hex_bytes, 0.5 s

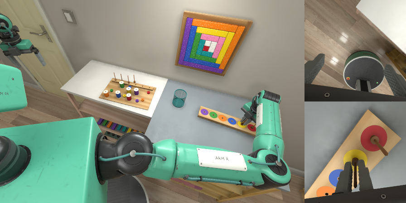R 551 699 426, 1 100 1, 41 1 -91, 12. L -625 457 614, 0 100 0, 98 0 17, 110. Base. Camera 753, 2 77 63, 100 -2 0

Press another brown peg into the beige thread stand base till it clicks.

7FF80279F7FC7F4800C32800800800800800800000800800800
